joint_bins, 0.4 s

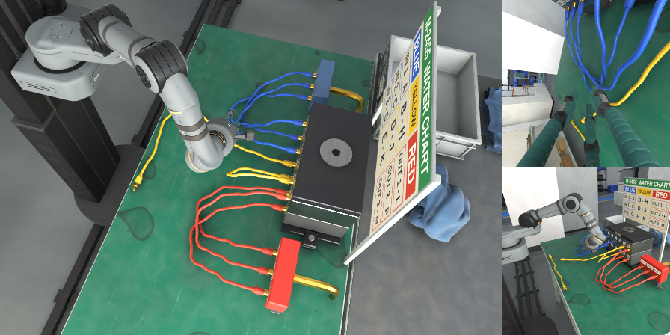R joints -7 43 63 92 -110 -84 -104, 547 24 121, 2 82 -58, 86 -31 -41, 33. Torso joints 834. Base. Camera 717 -647 1081, -6 48 -88, 97 23 6

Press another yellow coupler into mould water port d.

134 99 146 99 108 103 133 66 128 128 128 128
